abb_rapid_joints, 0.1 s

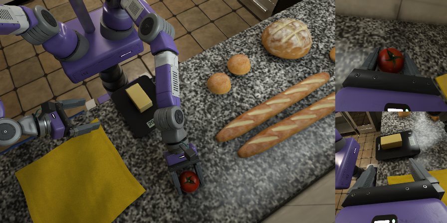R joints 11 29 -6 92 36 77 56, 458 -151 112, -7 82 -57, 100 9 0, 94. L joints 0 77 33 42 92 -26 42, 805 18 26, 82 -16 -55, -20 -98 0, 64. Torso joints 249. Camera 841 -53 724, -38 18 -91, 51 86 -4
T_ROB_R: MoveAbsJ [10.6,28.8,-5.9,92.4,35.6,77.5,55.7], vmax, fine, tool0;
T_ROB_R: g_MoveTo 94.0;
T_ROB_L: MoveAbsJ [-0.1,76.6,32.6,41.8,92.3,-25.8,41.6], vmax, fine, tool0;
T_ROB_L: g_MoveTo 63.9;
Set_torso [248.6];

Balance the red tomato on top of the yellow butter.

T_ROB_L: MoveAbsJ [0.0,76.0,32.4,42.5,92.2,-25.9,42.1], vmax, fine, tool0;
T_ROB_L: g_MoveTo 61.0;
